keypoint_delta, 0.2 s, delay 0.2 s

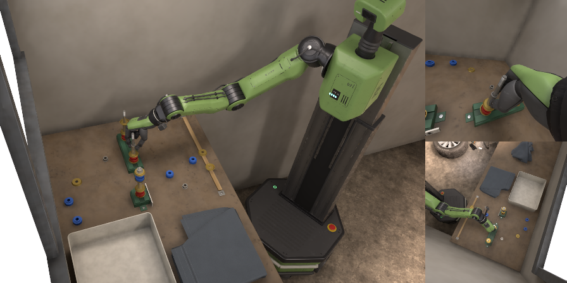R -157 1197 1066, -13 97 -22, -97 -7 24, 3, tips 16 34 124, 16 60 126, 7 44 67, -10 41 59. Base. Camera 2109, 8 73 68, 99 -11 0

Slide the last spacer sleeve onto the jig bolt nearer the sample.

R502497501504500499495499502t500496500i500504500m500500500r500500500
